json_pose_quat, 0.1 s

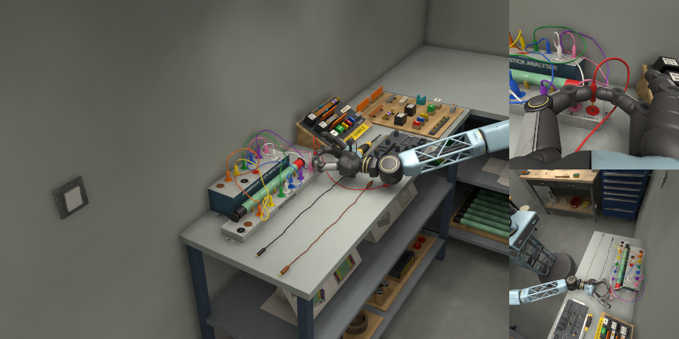R 892 -232 77, 100 4 -1, 4 -100 8, 3, tips 0 -15 158, 30 95 176, 0 12 160, -30 95 176. Base. Camera 131 1331 1099, 47 -71 -52, -86 -51 -7
{"arm": {"position": [0.892, -0.232, 0.077], "rotation": [0.014, 0.710, 0.041, 0.702], "gripper": 0.003, "thumb": [0.000, -0.015, 0.158], "index": [0.030, 0.095, 0.176], "middle": [0.000, 0.012, 0.160], "ring": [-0.030, 0.095, 0.176]}, "base": [0.000, 0.000, 0.000]}

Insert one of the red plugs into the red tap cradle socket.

{"arm": {"position": [0.893, -0.233, 0.075], "gripper": 0.000, "thumb": [0.000, 0.003, 0.145], "middle": [0.000, -0.016, 0.139]}}
